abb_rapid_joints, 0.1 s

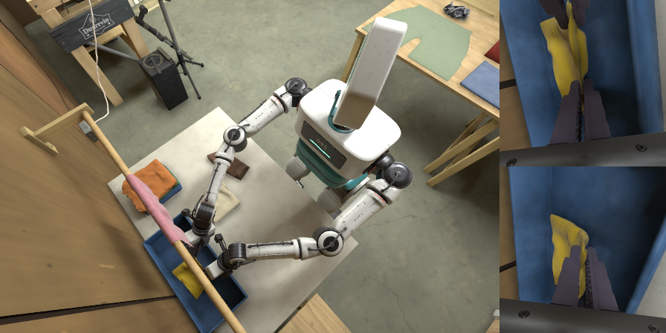R joints 84 4 -93 38 76 -47 -55, 763 -38 56, 57 20 -80, -81 -3 -59, 8. L joints 76 5 -72 43 54 -56 -53, 760 55 58, 58 -15 -80, -81 -1 -59, 5. Torso joints 291. Base. Camera 611 214 1152, -24 -35 -91, -78 62 -4
T_ROB_R: MoveAbsJ [83.6,3.8,-93.2,38.1,75.9,-47.3,-55.1], vmax, fine, tool0;
T_ROB_R: g_MoveTo 8.1;
T_ROB_L: MoveAbsJ [76.3,5.3,-72.1,42.6,54.1,-56.5,-52.7], vmax, fine, tool0;
T_ROB_L: g_MoveTo 4.6;
Set_torso [291.3];
Set_base [0.0,0.0,0.0];

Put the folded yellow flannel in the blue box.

T_ROB_R: MoveAbsJ [83.6,3.8,-93.0,38.1,76.3,-47.8,-55.3], vmax, fine, tool0;
T_ROB_R: g_MoveTo 4.7;
T_ROB_L: MoveAbsJ [76.1,5.3,-71.9,42.6,54.4,-57.0,-52.8], vmax, fine, tool0;
T_ROB_L: g_MoveTo 4.0;
